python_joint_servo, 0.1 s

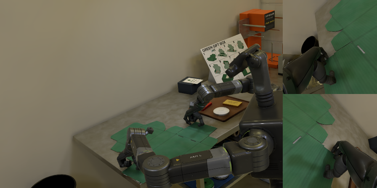R joints 74 67 -64 122 55 -86 69, 472 -301 1, -13 4 -99, 95 -30 -13, 31, tips 16 15 107, 16 78 108, 6 44 74, -10 40 66, -21 39 60. L joints 97 36 -91 86 70 -64 40, 614 144 1, -13 3 -99, -96 26 13, 31, tips 16 -16 107, 16 -79 108, 6 -44 75, -10 -40 66, -21 -39 59. Torso joints 181. Base. Camera -150 1228 914, 48 -79 -38, -88 -46 -14
right.servo_j([1.284, 1.169, -1.115, 2.126, 0.964, -1.500, 1.202])
right.gripper.move(0.031)
right.move_thumb(0.016, 0.015, 0.107)
right.move_index(0.016, 0.078, 0.108)
right.move_middle(0.006, 0.044, 0.074)
right.move_ring(-0.010, 0.040, 0.066)
right.move_little(-0.021, 0.039, 0.060)
left.servo_j([1.700, 0.630, -1.583, 1.509, 1.225, -1.124, 0.696])
left.gripper.move(0.031)
left.move_thumb(0.016, -0.016, 0.107)
left.move_index(0.016, -0.079, 0.108)
left.move_middle(0.006, -0.044, 0.075)
left.move_ring(-0.010, -0.040, 0.066)
left.move_little(-0.021, -0.039, 0.059)
torso.move(0.181)
base.move(0.000, 0.000, 0.000)

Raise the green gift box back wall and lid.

right.servo_j([1.267, 1.178, -1.114, 2.234, 0.946, -1.583, 1.338])
right.gripper.move(0.030)
right.move_thumb(0.016, 0.015, 0.108)
right.move_index(0.016, 0.077, 0.107)
right.move_ring(-0.010, 0.041, 0.066)
left.servo_j([1.691, 0.651, -1.571, 1.508, 1.266, -1.098, 0.578])
left.gripper.move(0.030)
left.move_index(0.015, -0.078, 0.108)
left.move_ring(-0.010, -0.040, 0.065)
